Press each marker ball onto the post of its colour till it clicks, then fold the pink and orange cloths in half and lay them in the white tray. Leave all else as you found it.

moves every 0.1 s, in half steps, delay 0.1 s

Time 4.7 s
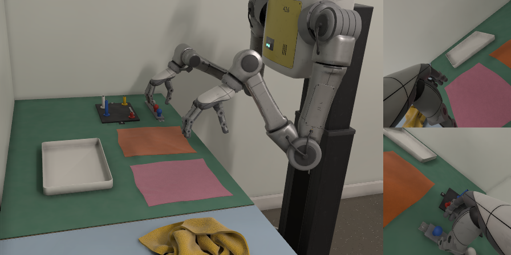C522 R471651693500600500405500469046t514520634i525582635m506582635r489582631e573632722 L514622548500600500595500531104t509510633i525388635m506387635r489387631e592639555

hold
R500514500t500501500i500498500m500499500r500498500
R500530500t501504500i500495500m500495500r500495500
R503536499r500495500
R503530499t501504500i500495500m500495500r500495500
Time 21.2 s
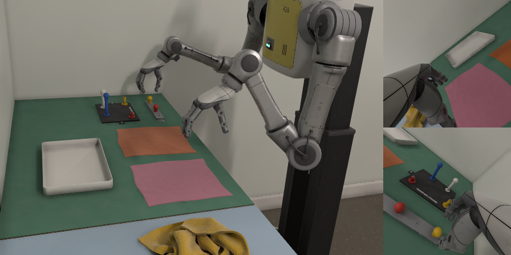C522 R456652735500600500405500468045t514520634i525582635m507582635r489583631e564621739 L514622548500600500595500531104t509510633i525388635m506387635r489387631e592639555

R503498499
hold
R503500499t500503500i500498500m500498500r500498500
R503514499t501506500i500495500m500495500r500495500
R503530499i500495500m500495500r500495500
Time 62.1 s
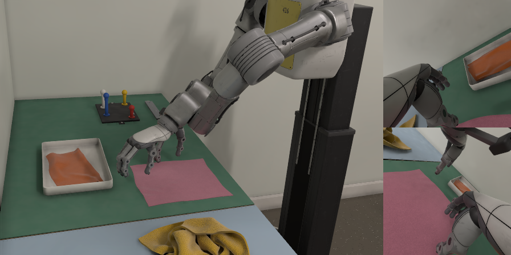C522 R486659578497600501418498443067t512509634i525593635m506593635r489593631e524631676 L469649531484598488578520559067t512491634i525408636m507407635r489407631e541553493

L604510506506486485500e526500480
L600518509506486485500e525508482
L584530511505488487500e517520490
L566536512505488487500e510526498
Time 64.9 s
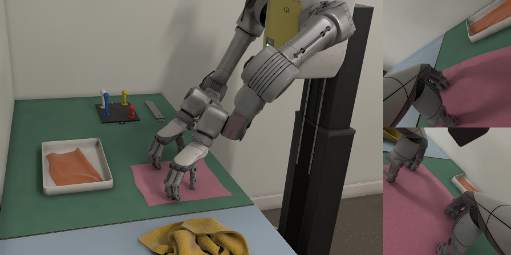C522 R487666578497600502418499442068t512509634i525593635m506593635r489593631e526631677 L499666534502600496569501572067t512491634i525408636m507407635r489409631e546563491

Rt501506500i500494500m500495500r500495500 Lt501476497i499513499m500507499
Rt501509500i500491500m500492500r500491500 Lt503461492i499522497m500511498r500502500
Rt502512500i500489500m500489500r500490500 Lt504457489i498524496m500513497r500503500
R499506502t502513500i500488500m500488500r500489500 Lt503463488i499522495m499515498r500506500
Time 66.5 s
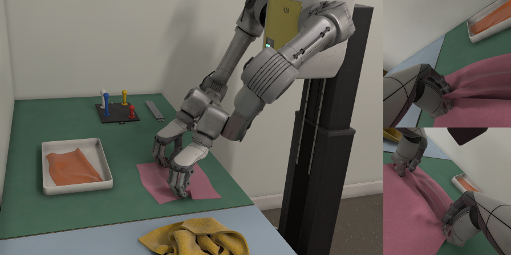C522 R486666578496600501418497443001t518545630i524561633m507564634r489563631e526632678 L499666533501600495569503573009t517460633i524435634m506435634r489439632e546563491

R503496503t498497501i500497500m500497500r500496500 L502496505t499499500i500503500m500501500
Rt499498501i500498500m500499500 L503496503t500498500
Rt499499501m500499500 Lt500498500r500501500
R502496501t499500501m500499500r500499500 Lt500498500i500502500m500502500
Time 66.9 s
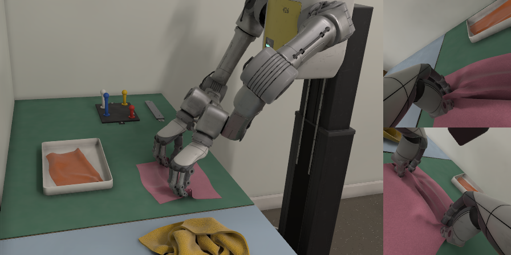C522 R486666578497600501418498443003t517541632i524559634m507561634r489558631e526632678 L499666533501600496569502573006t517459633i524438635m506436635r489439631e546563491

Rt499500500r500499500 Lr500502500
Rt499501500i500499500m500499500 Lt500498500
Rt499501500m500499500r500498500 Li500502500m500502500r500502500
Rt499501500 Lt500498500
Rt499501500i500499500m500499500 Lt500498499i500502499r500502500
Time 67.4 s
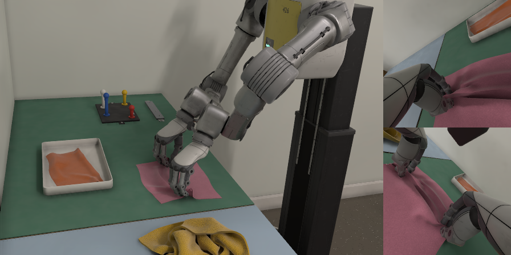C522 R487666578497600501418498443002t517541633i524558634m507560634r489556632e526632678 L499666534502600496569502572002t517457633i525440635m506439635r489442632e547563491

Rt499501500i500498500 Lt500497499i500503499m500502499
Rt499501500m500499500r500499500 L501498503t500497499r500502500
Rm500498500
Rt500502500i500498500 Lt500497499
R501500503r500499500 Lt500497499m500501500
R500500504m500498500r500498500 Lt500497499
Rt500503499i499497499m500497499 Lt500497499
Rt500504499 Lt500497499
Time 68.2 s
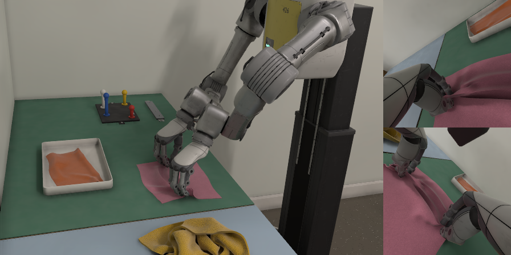C522 R486666578497600501418498443002t517540633i525557635m507559635r489554632e526631678 L499665534502600496569502572001t517457633i525440635m506439635r489444632e546563491

Rt500504499 Lt500497499
Rt500504499r500499500 Lt500497499
Rt500504499 Lt500497499
R502498501t500504499 L501494503t500497499
R502494501t500504499 L500492504t500497499
R503492499t500504499 L500490506t500497499
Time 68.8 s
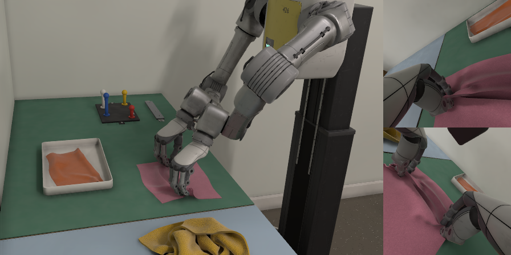C522 R486665578497600501418498443000t517541633i524557634m507558635r489553632e526631677 L499665534502600496569502572001t517457633i525441635m506440635r489444632e546562491

R503488499t500504499 L500488506t500497499
R503484497t500504499 L500484506t500497499
R502478496t500504499 L500480506t500497499
R501472498t500504499 L500472504t500497499
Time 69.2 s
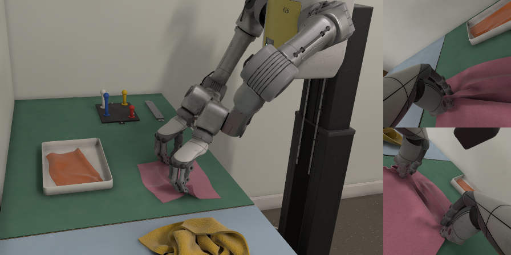C522 R487662577497600501418498443000t517541634i524557634m507558635r489553632e526631676 L498662535501600496569502572001t517457633i525441635m506440635r489444632e546561491

R502466501t500504499 L501466503t500497499
R503460503t500504499e483492493 L501460503t500497499e498470495
R501464503t500504499 L503462503t500497499e497472497
R501478503t500504499m500498500 L501478503t500497499
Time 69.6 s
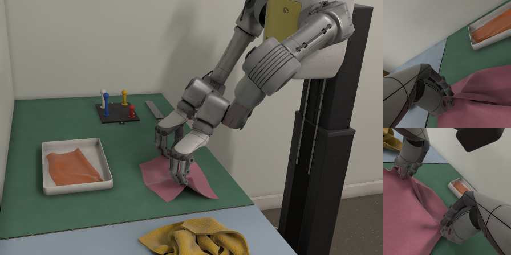C522 R487655577497600501418498442000t517541634i524557634m507558635r489553632e523630675 L499655535501600496569502572001t517457633i525441635m506440635r489444632e547556489

Rt500504499i500497500 Lt500497499
Rt500504499r500499500 Lt500497499
Ri500496499m499497499 Lt500497499
Rt500505498 Lt500497499
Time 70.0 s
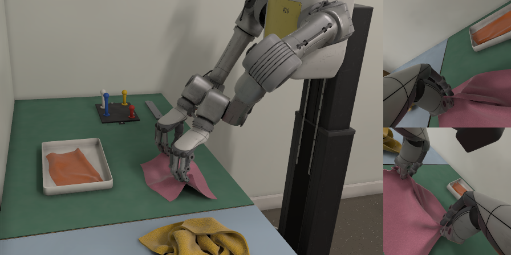C522 R487655577497600501418498443000t517540634i525556635m506556635r489552632e523630675 L499654535502600496569502572001t517457633i525441635m506440635r489444632e547555489

Rt500506498 L501496503t500497499
R501490503500502500500t500506498e493494497 L501488503500504500500t500497499
R501470503498508499500t500505498e474486494 L501470503500512500500t500497499
R499446502498512499500e464478487 L502448501500518500500t500497499
R499428502498514499500e454472481 L502428501502520501500
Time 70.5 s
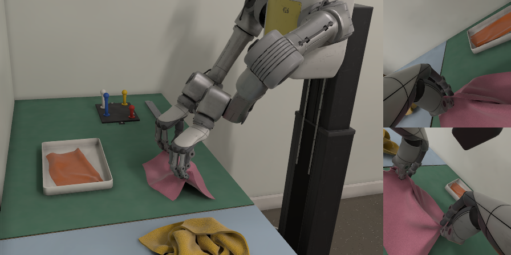C522 R487649577497600500416498447000t517541633i525556635m506556635r489552632e519628674 L498649535501600496574502567001t517457633i525441635m506440635r489444632e548550487

R495416502498512499500t500505499e445464477 L495416502502522501500
R479408504499512502500t500505499e446462473 L479408504499522502500
R454412507498512504500t500505499e442456478 L456412506498520506500
R427432509496512505500t500505499e446456490 L430432508498520506500
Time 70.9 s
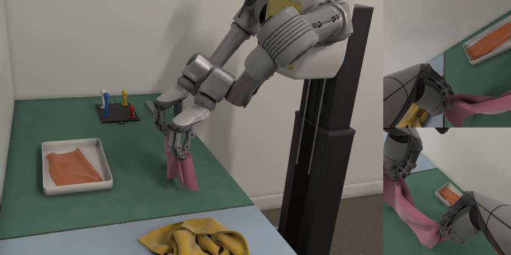C522 R482631577496600499411496454000t517541634i525556635m506555635r489552632e508620669 L494631535498600496583504555001t517457633i525441635m506440635r489444632e552536484

R406460508496512505500t500505499e454462501 L408460507498520506500
R395484508495512507500t500505499i499496499e465470505 L397482509497520507500
R392496509496512509500m500498500e472476510 L395496508498520510500
R394500510496512509500e475476509 L397502509497520512500
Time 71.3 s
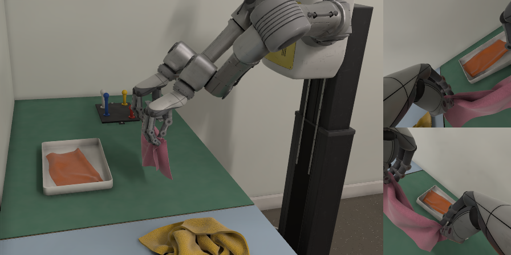C522 R461627578492600497408491462000t517541634i525556635m506555635r489552632e500614670 L473626536494600494590508542001t517457633i525441635m506440635r489444632e546533489

R394502510494512508500t500506498i499495499e475476507 L397502509497520512500
R394504510494512510500t500506498m500498499e477476503 L397504509499520513500
R391504511495510511500t500506498e476476501 L395504508499516513500
R391504511495506513500t500507498i499495498e474472500 L395504508497508512500
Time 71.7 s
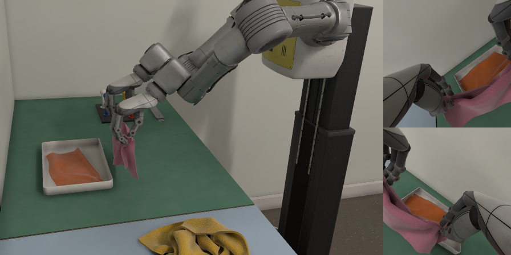C522 R438627580486599495406485470000t517541634i525555636m506554635r489552632e495608671 L451627538486599494594515530001t517457633i525441635m506440635r489444632e538536495

R392504509495502511500t500507498 L397504509497502512500
R392502509495498511500t500507498 L397502509497500512500e448536552
R394502510495498511500t500506498e484482496 L397504509497498512500e448538558
R394504510496498514500t500506498e476466484 L397502509497498512500e447542565
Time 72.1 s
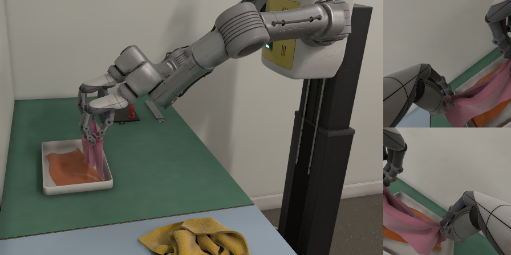C522 R415628581479598493407478471000t517541634i525555636m506554635r489552632e490602670 L428628539479598492593522528001t517457633i525441635m506440635r489444632e528541505

R397504509497498512500t500506498e476460479 L398504510497498512500e451546566
R403500509497498512500t500506498e478460474 L408502507497498512500e456548568
R418504509495500511500t500506498e484472470 L421504508497498512500e462550564
R432500507495500511500 L435502505498498510500e471546559
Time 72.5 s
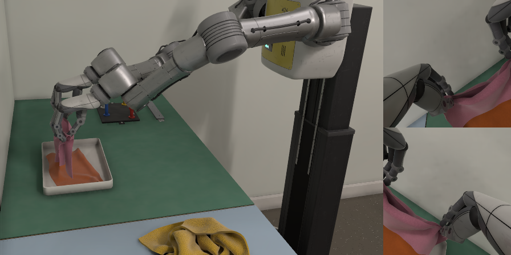C522 R394629583473596491409472471000t517541634i525555636m506554635r489552632e485595665 L408629540473596491591528529001t517457633i525441635m506440635r489444632e519549518

R448500505496498509500 L450502505498498510500e476544553
R464500504499498508500 L465502505498498510500
R479500504500498506500t500507498 L479502504
R493500501t500507498
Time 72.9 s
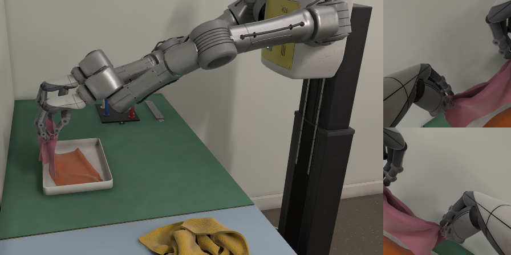C522 R385629583469594490410467470000t517541634i525555636m506554635r489552632e484591662 L399629541469594490590533529001t517457633i525440635m506440635r489444632e516554526

Rt500506498 L500498500
R504498502499500502500t500506498 L504498500499500502500
Rt500506498
hold
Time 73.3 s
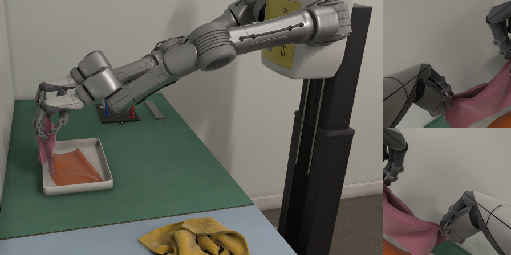C522 R384629583468594489411466470000t517541634i525555636m506554635r489552632e484591662 L399629541468594489590534529001t517457633i525440635m506440635r489444632e516555526

Rt500507498
Rt500507498
R503498499t500507498 L503498499
R503498497t500506498
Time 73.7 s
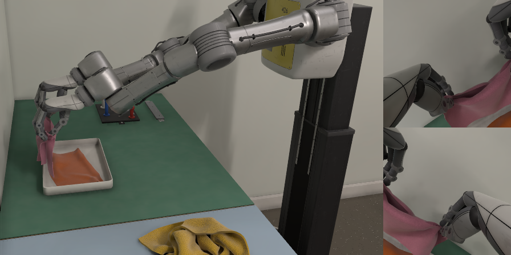C522 R384629583468594489411466470000t517541634i525555636m506554635r489552632e484591662 L398629541468594489589534529001t517457633i525440635m506440635r489444632e516555526

Rt500506498 L504498500
Rt500506498
hold
Rt500507498
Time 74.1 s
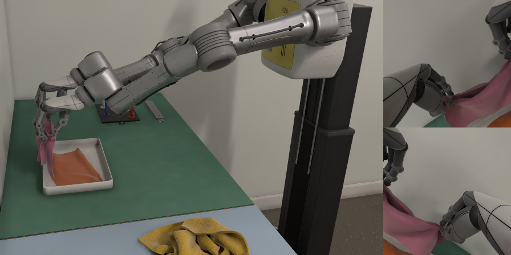C522 R384629583468594489411466470000t517541634i525555636m506554635r489552632e484591661 L399629541468594489589534529001t517457633i525440635m506440635r489444632e516555526

Rt500507498
R503504503t500507498 L503504499
R501516503t500506498 L503518499
R504532502t500506498 L504532500
R510544502t500506498 L509544504
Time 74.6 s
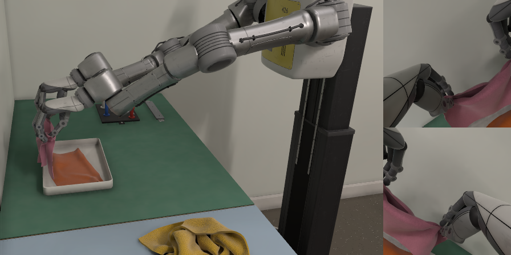C522 R384632583468594489411466470000t517541634i525555636m506554635r489552632e485592660 L399632541468594489590534529001t517457633i525440635m506440635r489444632e516559527

R523550507 L521550507
R536548513 L537548511e510534498
R546544519 L550544514e514526486
R552540520t500507498 L556542517e516526483
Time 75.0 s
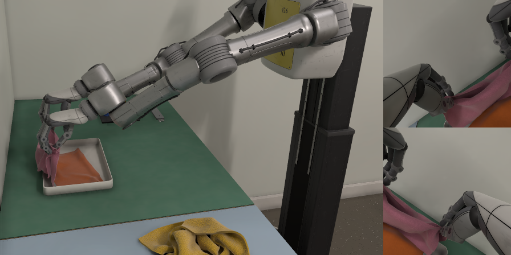C522 R389642585468594489411466470000t517541634i525555636m506554635r489552632e489600664 L403642542468594489589534529001t517457633i525440635m506440635r489444632e518565525

R555540519t500507498 L556542517e515528485
R555542519t500506498 L554542516e517526485
R552542520t500506498 L553542518500500500500e515526489
R552540520t500506498 L553540518e515528491
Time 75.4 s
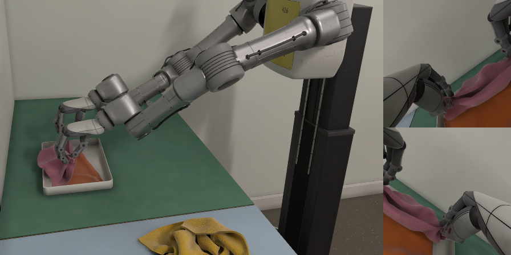C522 R400651588467594489411466470000t517541634i525555636m506554635r489552632e496609672 L414651546468594489589534529001t517457633i525441635m506440635r489444632e522569520

R551538517 L552538515e517526490
R544532514t500507498 L545532512e513524495
R534526512t500507498 L537526511e510520498
R526518511t500507498 L527518509e506516500
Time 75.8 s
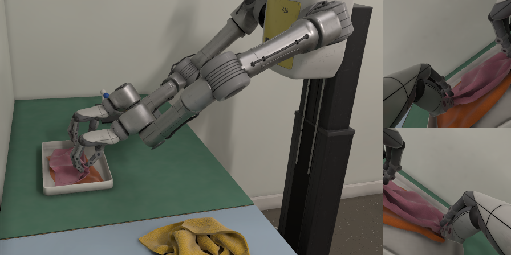C522 R409659592467594489411466470000t517541634i525555636m506554635r489552632e501615677 L424659548467594489589535529001t517457633i525441635m506440635r489444632e525573518

R517512507t500506498 L517512507
Rt500506498
R504500502t500506498 L504498502
hold
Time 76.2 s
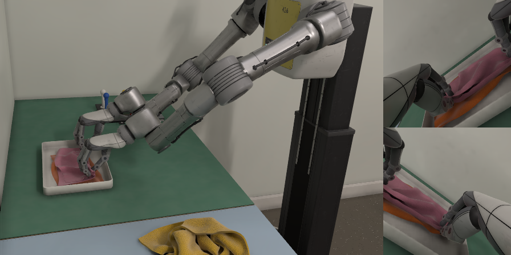C522 R412661593468594489411466470000t517541634i525555636m506554635r489552632e503616678 L427661549468594489589534529001t517457633i525441635m506440635r489444632e526575517

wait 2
R502496501t500506498 L502496501t500497500
R502494501t499500500i500502500m501505501r499507501 L502494501t499503501i500496501m500495501r500493501
R502490501t497486501i501517502m501514501r499519501 L502490501t497516501i500484501m500484501r500481501
R502484501t496476500i501526501m500526501r500528500 L502486501t496525501i500476501m500478501r500475501
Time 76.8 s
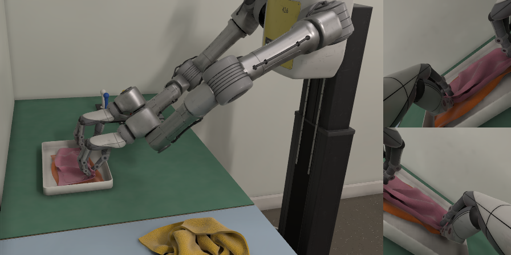C522 R412661593468594489411466470000t517541634i525556636m506556635r489555632e503616678 L427661549468594489589534529004t517458634i525439635m506437635r489441632e526574517

R502476501t496477500i500526500m500527500r500529500 L502478501t496523500i500478500m500484500r500482499
R502470501i499516498r501517499 L502470501m500488500r500490499
R506460502r500508499 L506460500r500493499e496472490
R510452502e486488512 L510452502i500499500e496466488
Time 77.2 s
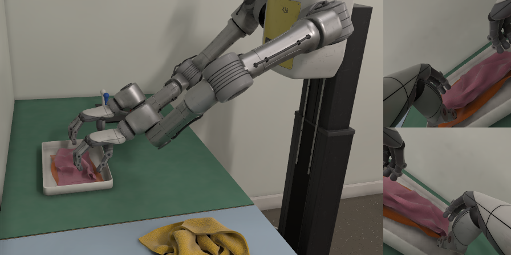C522 R412656593468594489411466470051t513517634i525584636m507585636r489585632e501615680 L427656549468594489589534529051t513483634i525415635m506416636r489419632e526570515

R519450506t500499500i500501500e489490517 L519450506t500501500e501464483
R530452512e495494522 L531452509e504466480
R534458523501500498500e499498528 L540458502501500498500e511468474
R533464535502502494500e499496534 L547466491502500494500e516468468
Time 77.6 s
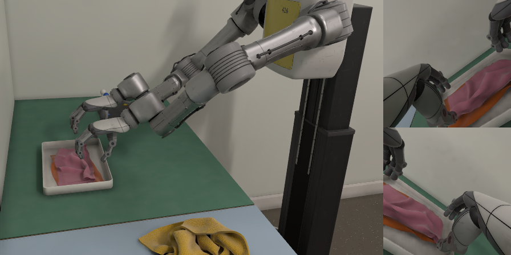C522 R417646595467594489411466470054t513516634i525585635m507586635r488586631e501614685 L431646551467594489589534529054t513484634i525414636m506414636r489414632e527562509

R538464550503502493500e500494548 L560464481503500493500e524460458
R544456561502500490500 L574456479504500491500
R553448572502500490500 L584448474502500490500
R557446576504500491500 L590444472503500488500e546444447
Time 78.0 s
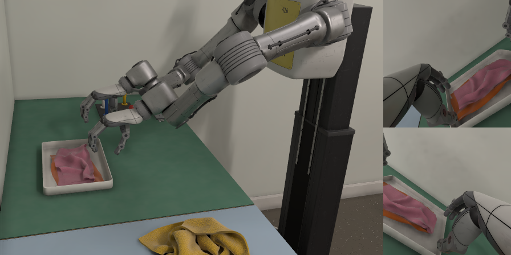C522 R425638605472596490409471470054t513516634i525586635m507586635r488586631e502613698 L444638547472596491591530530054t513484634i525414636m506414636r489414632e535553499

R551450571505500489500 L584450474503500488500e545446454
R542458561505500489500 L572458478504500491500e542454461
R531470545504500491500 L553470483504500491500e530462474
R522480531503500493500 L535480489
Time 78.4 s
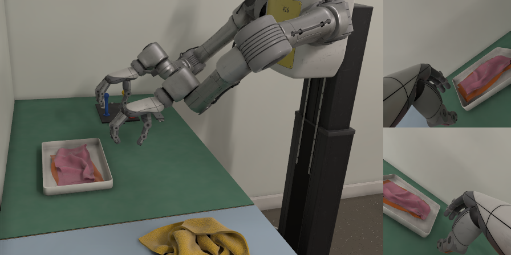C522 R435629619478597492408477470054t513516634i525586635m507586635r488586631e504610710 L461629542478597493592523530054t513484634i525414636m506414636r489414632e544543490

R511486515502500494500 L518486494500500494500
R506496507
hold
L502500501
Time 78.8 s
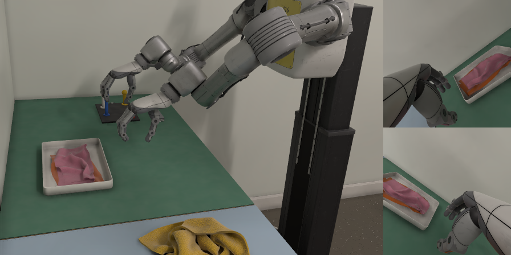C522 R437627622481598493407480469054t513516634i525586635m507586635r488586631e503609711 L464627541481598494593520531054t513484634i525414636m506414636r489414632e545540489

hold
hold
hold
hold
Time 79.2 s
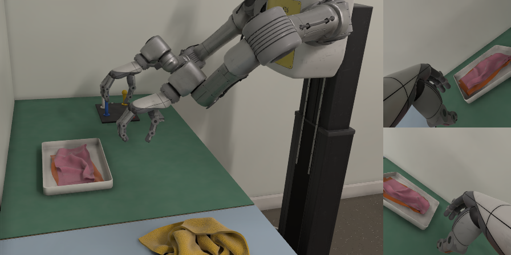C522 R437627622481598494407480469054t513516634i525586635m507586635r488586631e503609711 L464627541481598494593520531054t513484634i525414636m506414636r489414632e545540489

hold
hold
hold
hold
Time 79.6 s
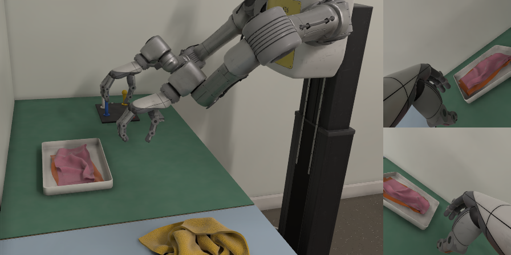C522 R437627622481598494407480470054t513516634i525586635m507586635r488586631e503609711 L464627541481598494593520531054t513484634i525414636m506414636r489414632e545540489

done
